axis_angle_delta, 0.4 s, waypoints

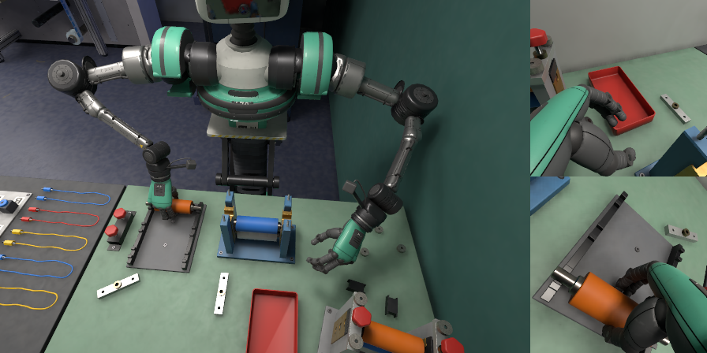R 281 -235 44, -28 0 -96, 96 -3 -28, 40, tips 15 21 124, 23 75 125, 6 75 125, -10 41 58, -22 41 52. L 475 220 172, -10 -63 -77, -99 16 0, 38, tips 15 -20 125, 24 -73 125, 6 -74 125, -10 -40 66, -21 -39 59. Base. Camera 775 98 849, -62 -3 -78, -6 100 1

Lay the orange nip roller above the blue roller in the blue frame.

right position: 0.9 0.7 4.3; rotation: 0.73 0.38 -0.56 2.1; gripper: 2.5; thumb: 0.3 3.3 -1.1; index: -0.2 -1.7 -0.4; middle: 0.0 -1.7 -0.5; ring: 0.0 0.1 -0.1; little: 0.0 0.0 -0.1
left position: -0.1 0.0 0.0; gripper: 3.7; thumb: 0.0 0.0 0.0; index: 0.0 0.1 0.0; ring: 0.0 0.0 0.0; little: 0.0 -0.1 0.0
base: 0.0 0.0 0.0
